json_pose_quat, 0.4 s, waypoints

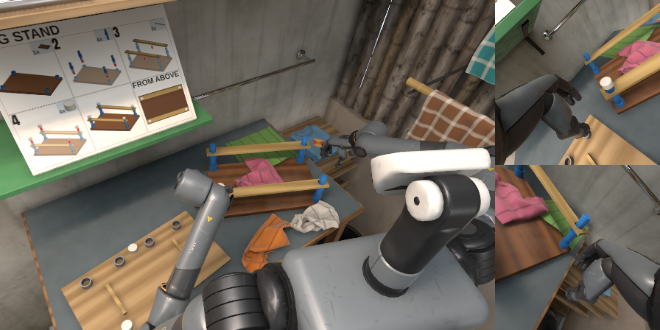R 666 -288 876, 0 0 -100, 90 43 0, 46, tips 17 16 123, 26 78 124, 6 78 124, -15 78 121. L 503 246 966, 8 0 -100, -100 -4 -8, 51, tips 16 -13 123, 27 -80 125, 6 -80 125, -16 -80 121. Base. Camera -116 284 1730, 67 -20 -71, -23 -97 7
{"right": {"position": [0.666, -0.288, 0.876], "rotation": [0.000, 0.532, 0.847, 0.003], "gripper": 0.046, "thumb": [0.017, 0.016, 0.123], "index": [0.026, 0.078, 0.124], "middle": [0.006, 0.078, 0.124], "ring": [-0.015, 0.078, 0.121]}, "left": {"position": [0.503, 0.246, 0.966], "rotation": [0.027, -0.721, 0.692, -0.030], "gripper": 0.051, "thumb": [0.016, -0.013, 0.123], "index": [0.027, -0.080, 0.125], "middle": [0.006, -0.080, 0.125], "ring": [-0.016, -0.080, 0.121]}, "base": [0.000, 0.000, 0.000]}

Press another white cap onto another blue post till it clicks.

{"right": {"middle": [0.006, 0.079, 0.124], "ring": [-0.016, 0.079, 0.121]}, "left": {"position": [0.458, 0.371, 0.916], "rotation": [0.027, -0.685, 0.727, -0.029], "gripper": 0.050, "index": [0.026, -0.079, 0.125]}}
